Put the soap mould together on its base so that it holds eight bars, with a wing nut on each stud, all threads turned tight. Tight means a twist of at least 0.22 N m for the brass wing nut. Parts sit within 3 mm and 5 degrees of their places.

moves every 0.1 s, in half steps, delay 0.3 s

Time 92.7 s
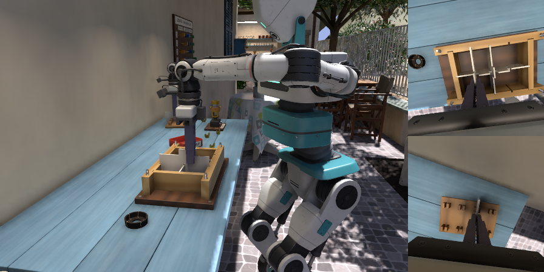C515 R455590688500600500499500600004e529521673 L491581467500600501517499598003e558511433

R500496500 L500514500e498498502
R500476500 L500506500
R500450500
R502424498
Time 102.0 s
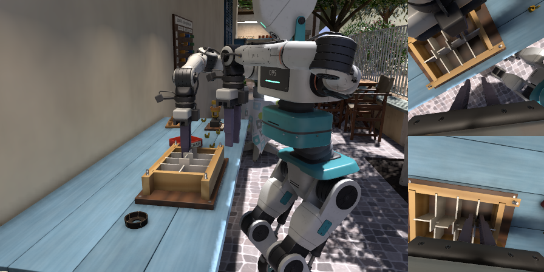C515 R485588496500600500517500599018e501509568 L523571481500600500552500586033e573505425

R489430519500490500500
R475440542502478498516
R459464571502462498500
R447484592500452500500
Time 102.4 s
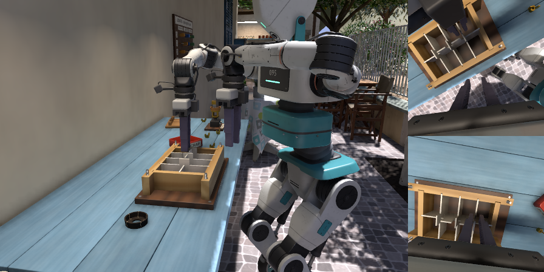C515 R484578497499600500515500599018e501505569 L523571481500600500552500586033e573505425

R440496604500446500500
R438500608500444500500
R436500610500444500500
R436500610500442498500
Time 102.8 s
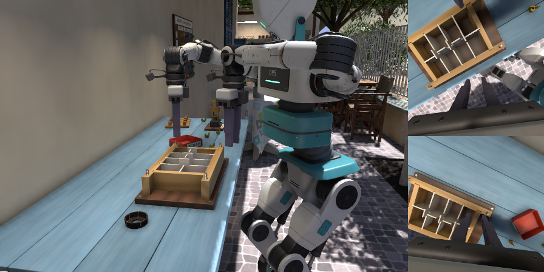C515 R475571514499600500484500599034e497501583 L523571481500600500552500586033e573505425

R438500608502442498500e498504576
R438500608502442500500
R436500608500442502500
R436502610500444500500
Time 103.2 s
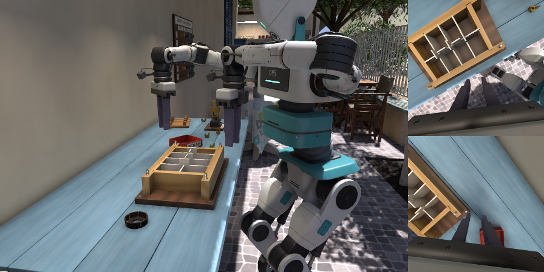C515 R460571538500600499444501583034e493503604 L523571481500600500552500586033e573505425

R436500610502444500500
R438500608502442500500
R440500606502442500500
R447500594502450502500
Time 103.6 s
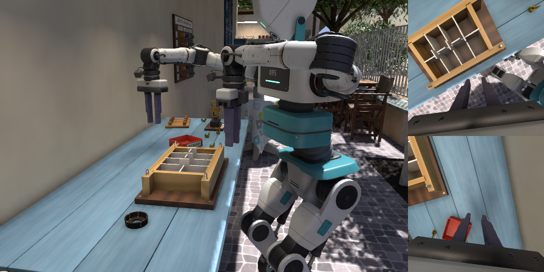C515 R446571562500600499414501551034e493505620 L523571481500600500552500586033e573505425

R457500573500462502500
R473500546500474500500
hold
R498500502
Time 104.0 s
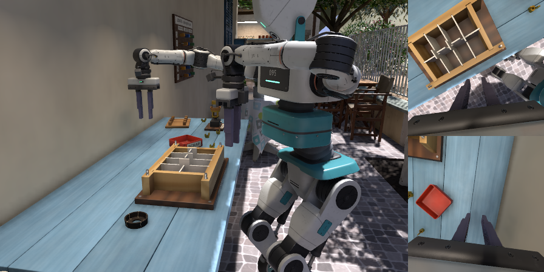C515 R433571584500600499401500514034e495509628 L523571481500600500552500586033e573505425

hold
hold
B500500497
B500500489
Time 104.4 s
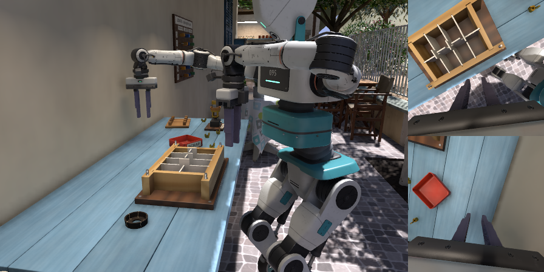C515 R431571588500600499400500506034e495509628 L523571481500600500552500586033e573505425

B501500478
R500500502 L500500502 B502500467
B502500457
R500500502 L498500502 B502500448
R502500502 B503500440
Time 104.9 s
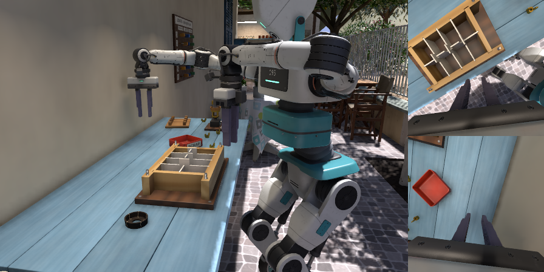C515 R432571592500600500400500508034e497509632 L521571483500600500554500584033e568505426

L500500502 B503500433
R500502502 B503500428
B503499426
B504499425
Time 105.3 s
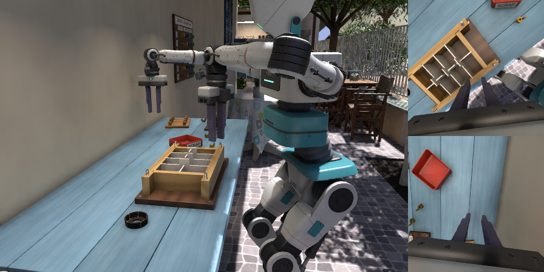C515 R440571620500600500403500525034e510509647 L509571497500600500567500574033e547505432

R500500500 B504500425
B503500427
B503500431
B503500436
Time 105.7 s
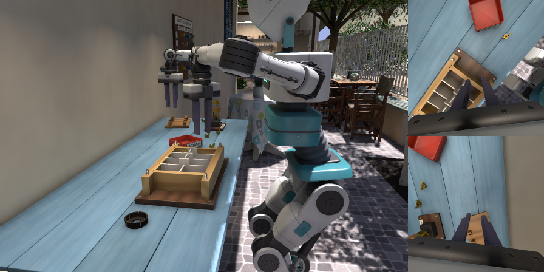C515 R458571654500600500411500546034e532509665 L497571519500600500582500557033e519505447

B503500443
B502500452
R500500498 B501500462
R498498498 L500500498 B501500472
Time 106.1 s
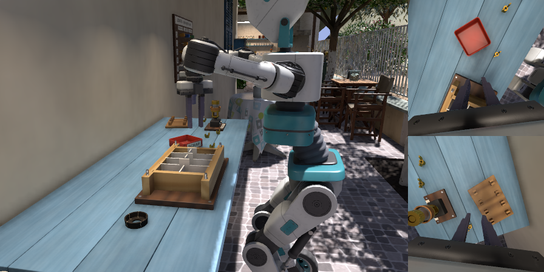C515 R482571682500600499424500564034e557509676 L491571541500600500593500538033e497504467

B501500483
R496500498 L498500498
hold
L500500498
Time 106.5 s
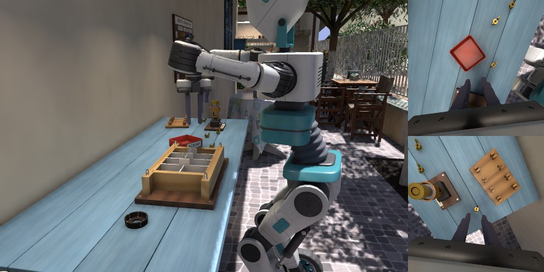C515 R498571695500600500432500573034e572509680 L490571554500600500597500526033e486505480

hold
hold
hold
R500502500 L502500504500502500500
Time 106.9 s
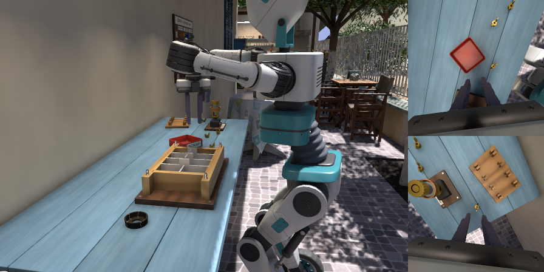C515 R499571696500600500433500574034e572509680 L489571555500600500597500525033e486505480

R498514500 L506500525500512500500
R498528500500502500500 L512500551500524500500
R496542500 L518500578500538500500
R494552500500502500500 L523500598500550500500
R492558499500504500500 L526500610500556500500e494494614
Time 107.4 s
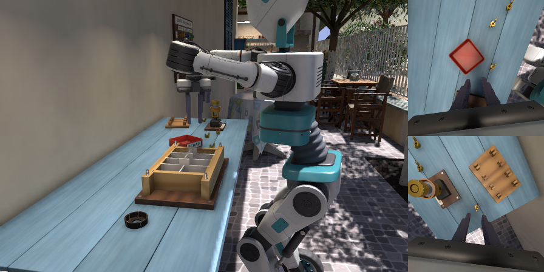C515 R499572696500600500433500574034e572510680 L490571557500600500598500521033e485504483

R492556499 L526500614502556500500e504496615
R496542500500502500500 L526500614502556500500e512502613
R498526500500502500500 L526502610502556500500e518508610
R498516500 L523510596502548500500e521512594
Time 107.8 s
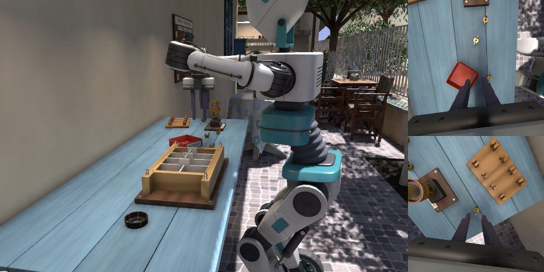C515 R498582696500600500434500575034e571515680 L494571575500600499600500491033e482504504

R500512498 L518522578502538502500
L510538549502524502500
R498500500 L504552524502512500500
L499560508
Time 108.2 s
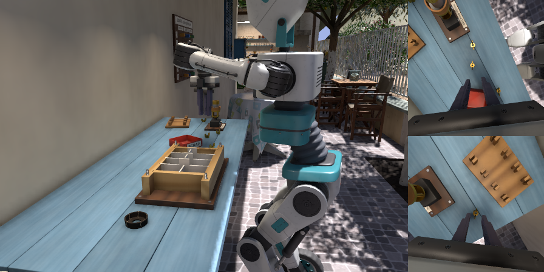C515 R497591696500600500436500576034e570518680 L501572602500600499585499447033e486505528

L498560502
L500546500
L500528500
L500516500
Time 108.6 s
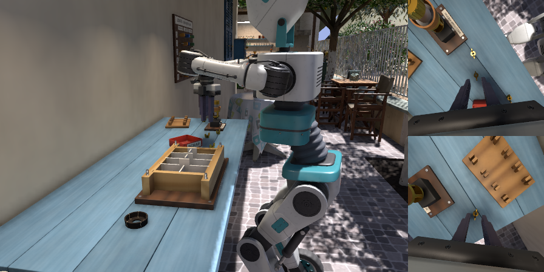C515 R497591695500600500436500576034e570518680 L502583609500600499578500437033e487512536

L500512500e500498498
hold
hold
hold
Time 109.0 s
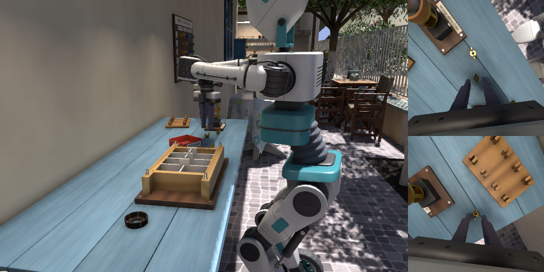C515 R497591695500600500436500576034e570518680 L502590609500600500578500437033e487516536

hold
R500512498500502500500 L500512498
R500524496500506500500 L500526498
R500534498 L500534498
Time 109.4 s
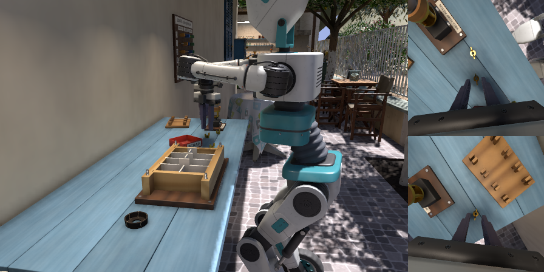C515 R497591695500600500436500576034e570518680 L502591609500600500578500437033e487515536

R500538498500504500500 L500538498
R498532498 L500532500
R500520500500500500467 L500518500500500500467
R500508500 L500508500
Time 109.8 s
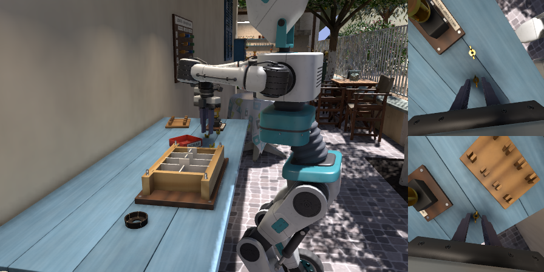C515 R497597695500600500438500578034e570520680 L502597609500600500578500437033e487518536

R500502500
hold
hold
hold
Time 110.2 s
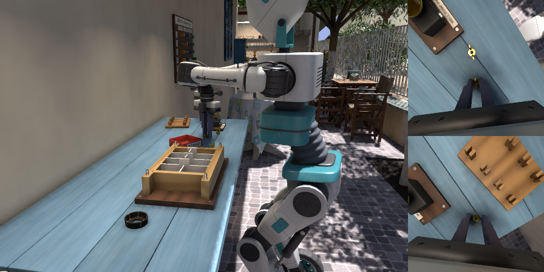C515 R497601695500600500438500579034e569522680 L502601609500600500578500437019e487520536

R500496500 L500496500
R500476500 L500478500
R500450500 L500454500
R500422500 L500430500e502460496
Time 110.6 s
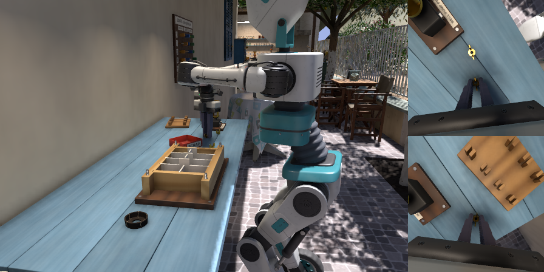C515 R497601695500600500438500579018e569522680 L502601609500600500578500437018e487520536

R498406498500498500500 L498412498e503450490
R497406488500492500500 L494408494500496500500e503452488
R494418471500484500500 L487418485500486500500e500458478
R488444441500466500500 L466440465500468500500
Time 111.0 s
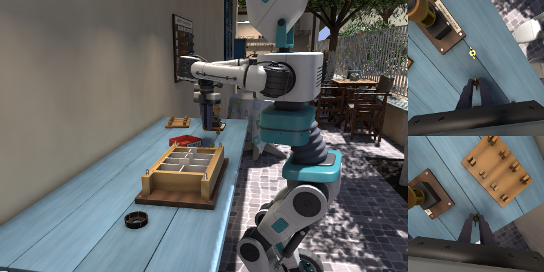C515 R496587695500600500438500579018e570518680 L502589609500600500578500437018e487515536

R483470410500448498500 L448462446500450500500
R478488390500434498500 L433482429500436498500
R477496380500428500500 L422496418498426500500e482492416
R479500376498426500500 L418502414498422500500e488492417
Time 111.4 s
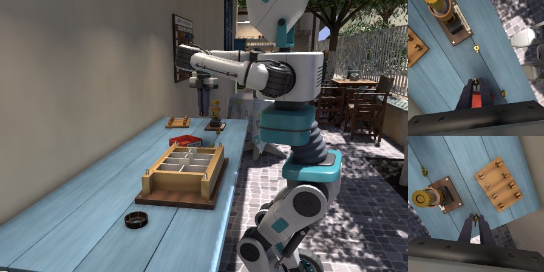C515 R495573688499600500427500569018e570510679 L498574605499600500585501448018e486506530

R483502376498426500500e466492473 L418500414500422500500e492498417
R487502377498426500500 L418500414500422500500e496502421
R491500375498426500500 L418500414498422500500e501500430
R493500375498426500500 L418500416498422500500e505500434
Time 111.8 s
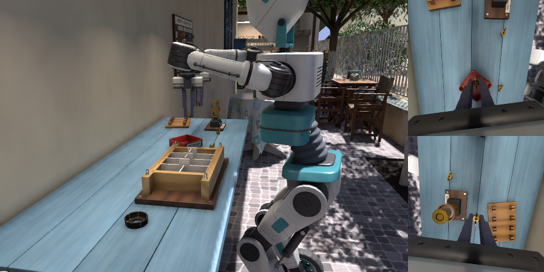C515 R490571658500600500401500514018e564508675 L480571585500600500600500508018e482504512

R497500375500426500500 L418500416498422500500
R501500376500428500500 L418500414498420502500
R505500376498428500500 L418500414500422502500
R509500378498428500500 L418498416500422502500
